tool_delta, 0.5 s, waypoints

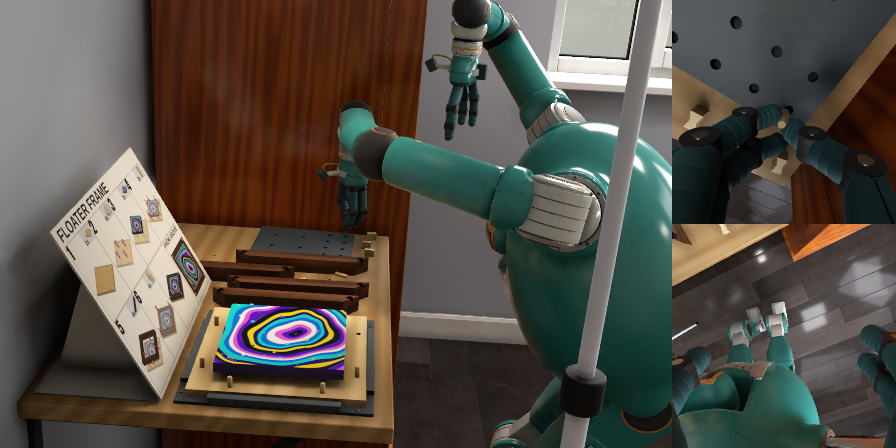R 276 453 1750, 0 100 0, 41 0 91, 113, tips 0 -65 145, 12 64 147, -12 65 146. L 63 687 1775, 0 100 0, -42 0 91, 0, tips 0 7 145, 12 -9 147, -12 -4 145. Base. Camera 736, 2 36 93, 100 -5 0

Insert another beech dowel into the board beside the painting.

R500500500500500500499t500500500i500499500m500500500 L593345478500499432500t500494497i500510496m500501500 B500500500
